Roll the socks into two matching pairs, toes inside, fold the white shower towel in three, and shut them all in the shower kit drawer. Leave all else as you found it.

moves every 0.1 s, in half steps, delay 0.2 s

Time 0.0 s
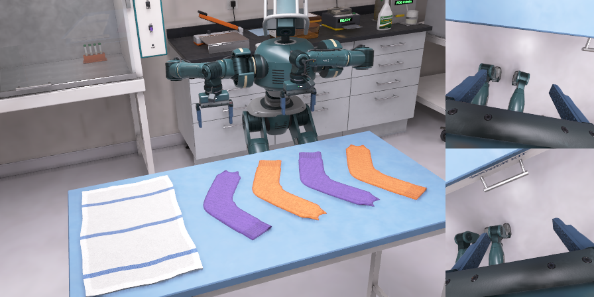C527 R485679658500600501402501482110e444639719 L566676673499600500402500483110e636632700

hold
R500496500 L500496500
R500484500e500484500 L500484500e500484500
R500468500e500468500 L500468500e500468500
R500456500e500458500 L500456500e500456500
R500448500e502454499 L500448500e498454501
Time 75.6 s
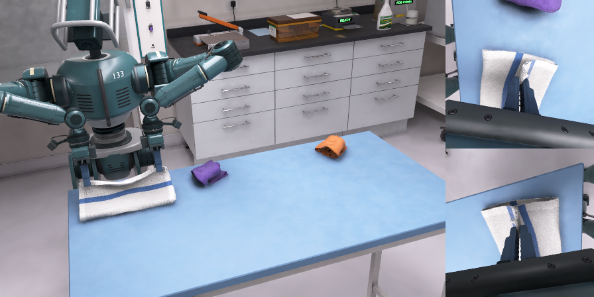C527 R380687567506598480474521594005e314599552 L436687582506598481526480406004e498600614

R493544532500500500509e527522488 L493544532498500501510
R496526515 L498526514
R498510501503500501511 L501510502502500499514
R498492510515500504500 L496492511514500502500
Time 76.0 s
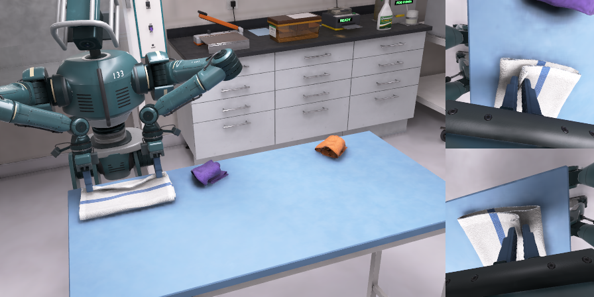C527 R379695572506598480473521594014e319603550 L435694588505598480527479406014e498605610

R494480525527500507506 L492480526527500505506
R493456523535500510500 L495456522535500510500
R497438508540500510504 L499438507541500512504
R501436493537500509500 L501436493535500510500e503478516
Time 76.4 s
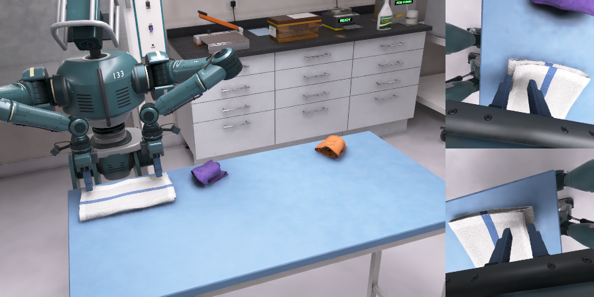C527 R377688575500600500473500596032e315602551 L434688591500600500527500404032e499603612

R505450487527500507500 L502450486527500507500e498484505
R502472490515500504500 L502470490515500504500
R501490497
hold
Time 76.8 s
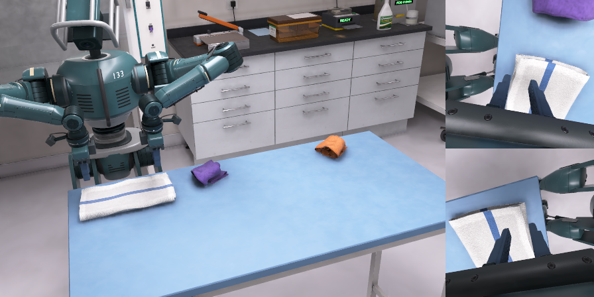C527 R378679573495598517473483595033e311600553 L434679589495598517526517405033e499600615

hold
B499500500
B494500500
L500500500 B483501500
B470501500
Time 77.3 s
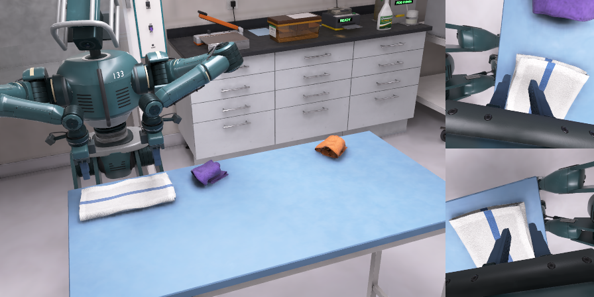C527 R378679573495598517473483595033e311600553 L434679589495598517527517405033e499600615

B458501501
B448502501
B441502501
B436502500
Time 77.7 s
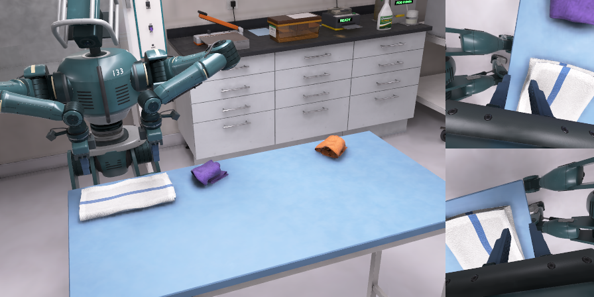C527 R375679587495598517473483595033e307600569 L430679603495598517527517405033e495600631

B434502501
B435502501
B438502501
B443502500
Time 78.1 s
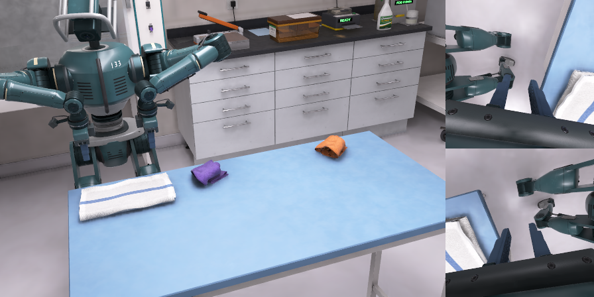C527 R367679617495599516473483595033e300600596 L423679633495599517527517405033e487600658

B450502500
B459502501
B471501501
B483500500
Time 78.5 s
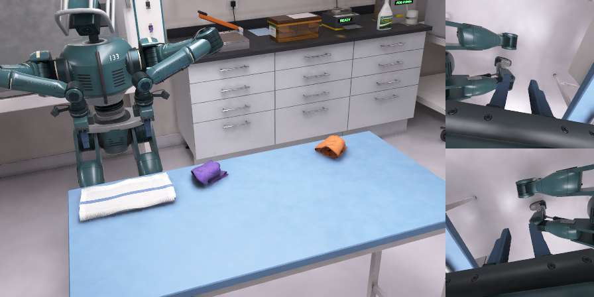C527 R362679636495599516473483595033e294600617 L417679652495599516527517405033e482600680

hold
hold
hold
hold
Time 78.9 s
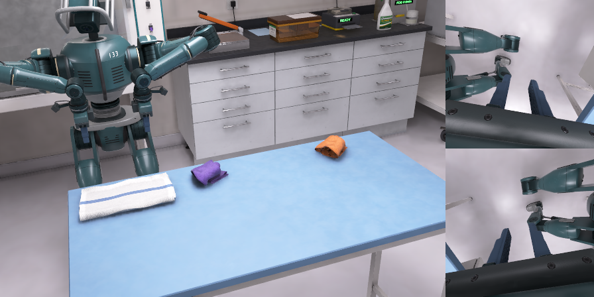C527 R360679642495599516473483595033e293600621 L416679658495599516527517405033e481600684

hold
hold
hold
Le504510500
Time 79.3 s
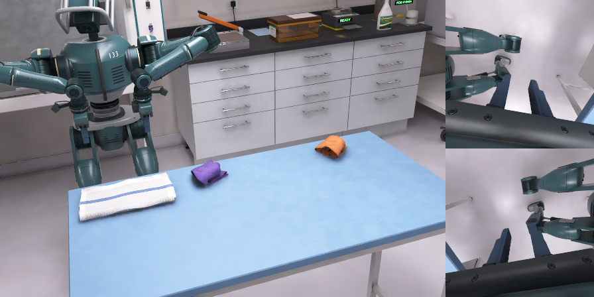C527 R360679642495599516473483595033e293600621 L416679658495599517527517405033e481600684

Le513536499
Le519560498
Le519570498
Le515568500
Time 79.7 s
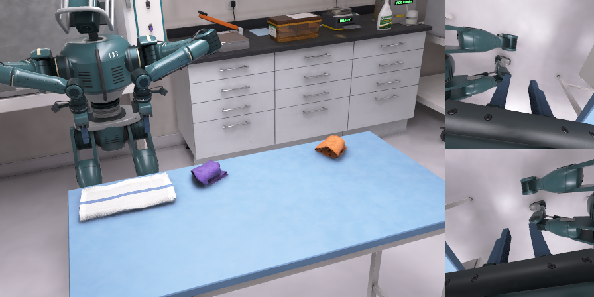C527 R360679642495599516473483595033e293600621 L416679658495598517527517405033e483607684

Le511568500
Le509570500
Le503568497
Le497568497
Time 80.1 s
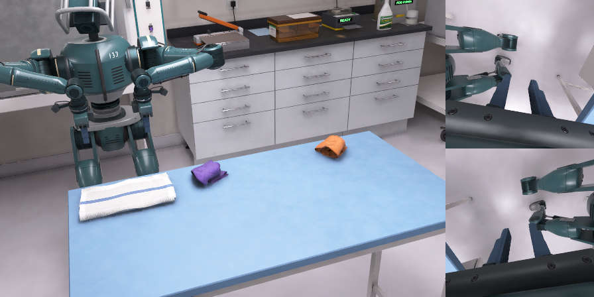C527 R360679642495599517473483595033e293601621 L416679658495599516527517405033e485621684

Le492570497
Le491570500
L501502502e487570499
Le482570499
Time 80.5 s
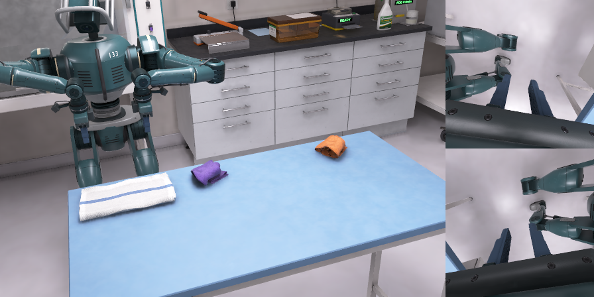C527 R360679642495599516473483595033e293600621 L416679658495599516527517405033e485636683

Le478570499
Le476566500
hold
Le491518500
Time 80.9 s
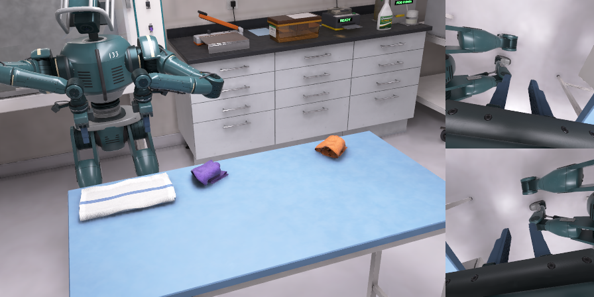C527 R360679642495599516473483595033e293600621 L416679658495598516527517405033e481650683

hold
hold
L506502499499500498500
L531506497494500496500e529474524
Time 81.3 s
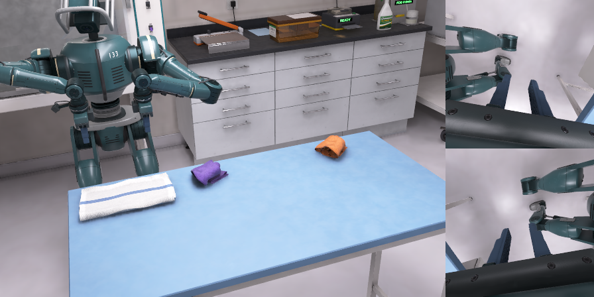C527 R360679642495599516473483595033e293600621 L416679658495599516527517405033e479653683

L564510495485500496500e555454558
L595512492477500493500e568454592
L616514489472500491500
L624520488470498492500
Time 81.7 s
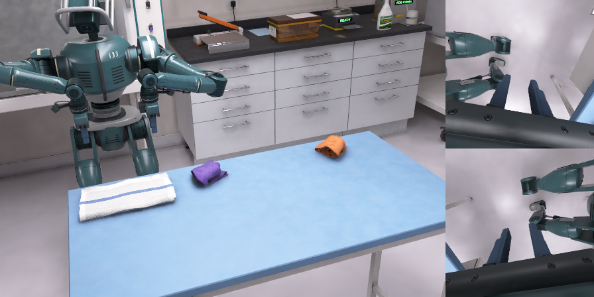C527 R360679642495599517473483595033e293600621 L428681657498600506528507404033e489646695

L624526488468500493500
L617534487465500492500
L612544485465500492500
L600554483464502494500
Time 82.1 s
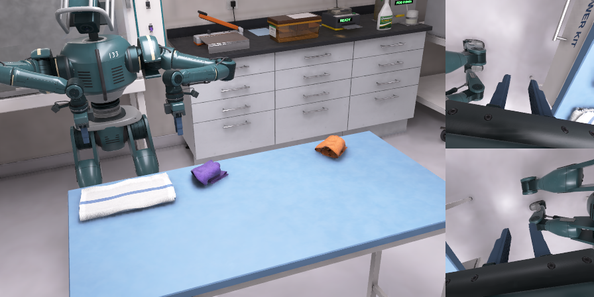C527 R360679642495599516473483595033e293600621 L457687654505598480528479406033e497638723

L590562481465502496500
L580568479466504498500
L572574479464504499500
L565578479464504499500
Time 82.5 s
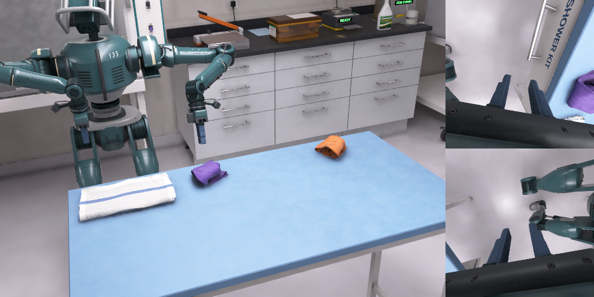C527 R360679642495599516473483595033e293600621 L476701650507590456525456414033e497630741

L561578479467504500500
L549570482471504500500
L536556488477502502500
L519534494487500501500
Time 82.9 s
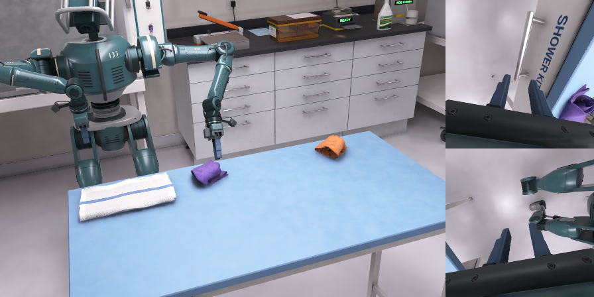C527 R360679642495599516473483595033e293600621 L488716646506577437521437425033e496631743

L507512497496500500500
hold
hold
L500516485
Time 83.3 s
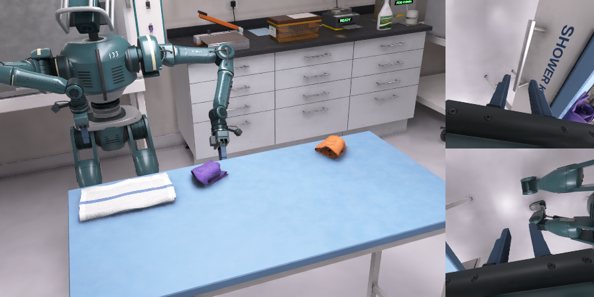C527 R360679642495599516473483595033e293600621 L489719645506575434521434428033e496633742

L501534469
L502542462
L503542463
L501540464
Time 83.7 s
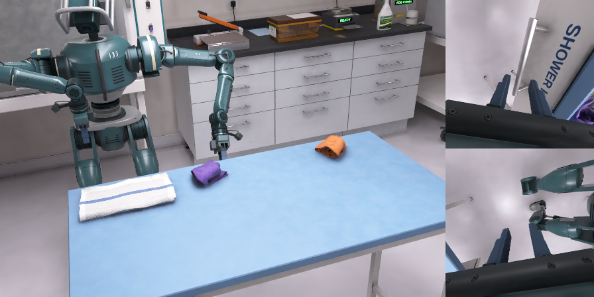C527 R360679642495599516473483595033e293600621 L490724640506575434522434428033e496640738

L502538466
L502522479
L501508493
hold
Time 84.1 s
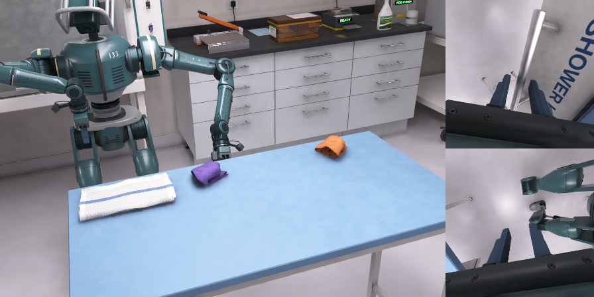C527 R360679642495599516473483595033e293600621 L490732634506575434522434428033e495647731

L500500500500500500467
hold
hold
hold
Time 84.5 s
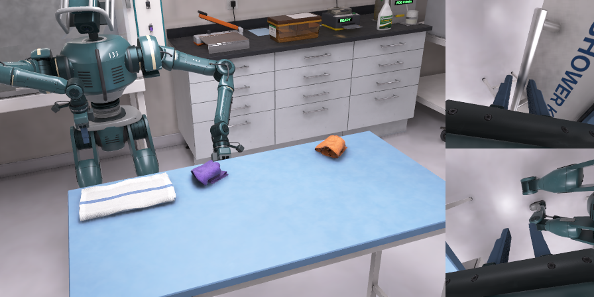C527 R360679642495599516473483595033e293600621 L490732634506575434522434428018e495647731

hold
hold
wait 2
L492500526
L487500548
